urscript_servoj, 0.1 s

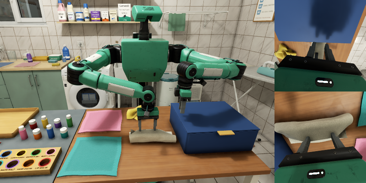R joints 87 21 -104 102 -96 76 82, 522 -19 858, 0 0 -100, 1 -100 0, 70. L joints 82 40 -79 109 -93 98 151, 542 155 984, -2 -1 -100, 99 -13 -1, 30. Torso joints 625. Base. Camera 1259 -113 1391, -92 5 -39, 6 100 0
servoj([1.5184, 0.3587, -1.8140, 1.7759, -1.6733, 1.3225, 1.4287]) # right
rq_move(93) # right
servoj([1.4306, 0.6897, -1.3701, 1.9046, -1.6242, 1.7103, 2.6375]) # left
rq_move(186) # left
set_torso([0.625])
set_base([0.000, 0.000, 0.0000])

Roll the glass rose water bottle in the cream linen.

servoj([1.5153, 0.3620, -1.8161, 1.7924, -1.6788, 1.3203, 1.4430]) # right
set_base([0.000, 0.000, -0.0002])
